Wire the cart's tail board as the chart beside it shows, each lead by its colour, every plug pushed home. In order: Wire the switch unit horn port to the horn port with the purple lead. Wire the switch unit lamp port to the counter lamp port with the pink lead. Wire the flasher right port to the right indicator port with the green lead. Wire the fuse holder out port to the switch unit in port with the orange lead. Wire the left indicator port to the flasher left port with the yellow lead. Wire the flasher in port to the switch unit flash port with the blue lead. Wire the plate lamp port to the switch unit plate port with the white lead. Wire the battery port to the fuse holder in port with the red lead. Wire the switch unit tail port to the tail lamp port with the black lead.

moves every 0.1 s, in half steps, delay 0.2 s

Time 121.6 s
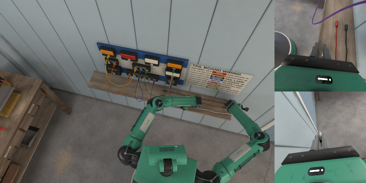C563 R684920399568571482474500403011e659833330 L547922432431571517524501597017e503842398

L506518506
L499518502
L496514498
L497508496
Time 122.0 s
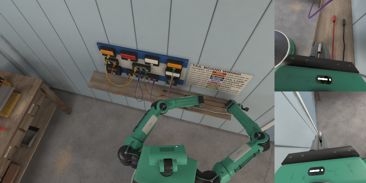C563 R684920399568571482474500403011e659833330 L551925435431571517524501597017e510847394

hold
hold
L498496499500500500483
hold
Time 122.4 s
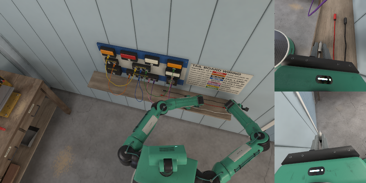C563 R684920399568571482474500403011e659833330 L551927435431571517525501597017e510849393

L496498498
hold
hold
hold
hold
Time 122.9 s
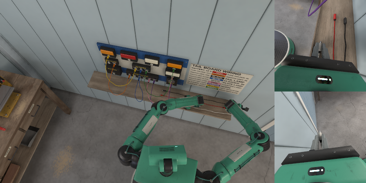C563 R684920399568571482474500403011e659833330 L551927435431571517525501597011e510849393

hold
hold
L498498499500500500515
L498498499500500500504
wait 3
L502498496
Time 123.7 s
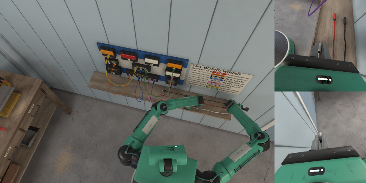C563 R684920399568571482474500403011e659833330 L551927435431570517525501597015e511849393

L507498495500500500485
L507498495
hold
hold
hold
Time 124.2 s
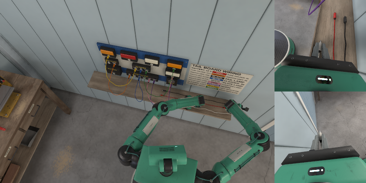C563 R684920399568571482474500403011e659833330 L553927435431570517525501597011e512850392

hold
L496498498
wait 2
R495488497 L499482493
R492480494 L503464486500502500500
R492482494 L508438477501510498500
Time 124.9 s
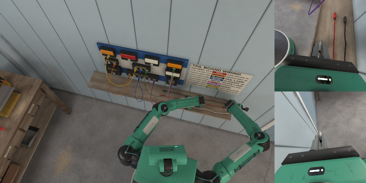C563 R684920399568571482474500403011e659833330 L553927435431570517525501597011e512850392

R494488494500498500500 L508418468499520497500
R486468492504490502500 L508406456500534496500
R474440486510480503500 L504408441501546494500
R451416481515468506500 L501424419501546494500
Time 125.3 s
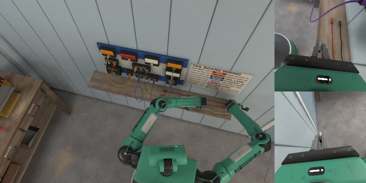C563 R683917398568571483476500403011e660831329 L555913430434571525535500594011e509839395

R429408480518458509500 L492442405500540496500
R407414486515456510500 L484456412500536496500e480436499
R387426494514460508500 L474464427498532495500e479424493
R377436500512466507500 L459472453496528495500e466438500
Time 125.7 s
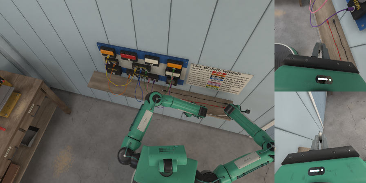C563 R671900395565575509501511401011e667823313 L555898412449573545564496577011e500821398

R373438504511470508500 L447478476495526497500e447454510
R372440510510472507500 L439482495493524496500
R367442515510474507500e482470533 L434484505494522494500
R368448518508476506500e471464550 L431486510494522494500
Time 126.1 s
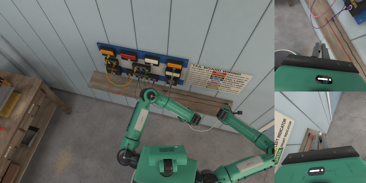C563 R645886395556577531525521405011e669817307 L547892403463576553579495562011e492807398

R371450521509478505500e466466559 L431488510494522494500
R368450522508478506500e461468563 L431486510494522494500e395498518
R368450522508478506500e456468565 L431486510495522497500e392504515
R367450524508478506500e451468567 L429488510495522497500e392498506
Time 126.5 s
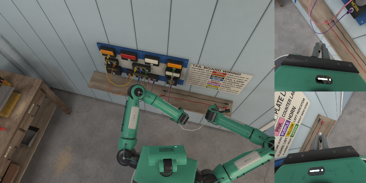C563 R618875398546577545540528413011e663809316 L533889405476580555588494548011e473801402

R368450522508478506500e447468565 L429486510496522495500e391490496
R371450521508478506500e442468562 L432484509494522494500
R371450521509478505500 L432486509494522494500
R369448520509478505500 L432486509494522494500
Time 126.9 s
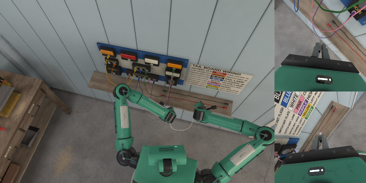C563 R590864403534576556552535422011e652802329 L518887407488582556594492532011e449800403

R367450519508478506500 L430486508495522497500
R370450518508478506500e430474551 L432484509495522497500
R371450519508476506500e425474546 L433486507494522494500
R371448519508476506500e424478543 L433486507494520494500
